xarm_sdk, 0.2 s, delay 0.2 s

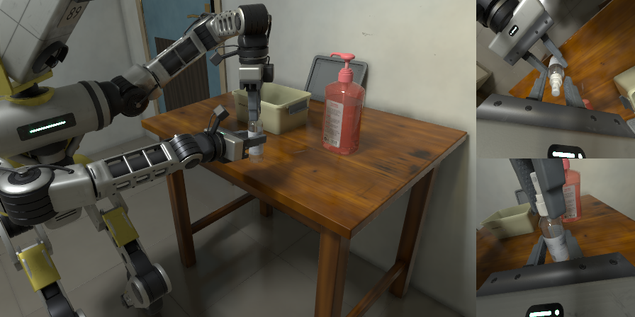R 366 394 116, 0 98 -17, 100 0 0, 35. L 366 395 180, 1 0 -100, -60 80 -1, 34. Camera 935 -149 482, -67 57 -48, 67 74 -5
right.set_servo_cartesian([365.9, 393.5, 116.4, 179.0, -80.0, 91.1])
right.set_gripper_position(274)
left.set_servo_cartesian([366.4, 394.6, 180.4, -179.7, 0.2, -143.0])
left.set_gripper_position(263)

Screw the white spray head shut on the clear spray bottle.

right.set_servo_cartesian([365.9, 393.4, 116.5, 179.0, -80.0, 91.1])
right.set_gripper_position(0)
left.set_servo_cartesian([366.4, 394.5, 180.4, -179.7, 0.3, -141.3])
left.set_gripper_position(1)
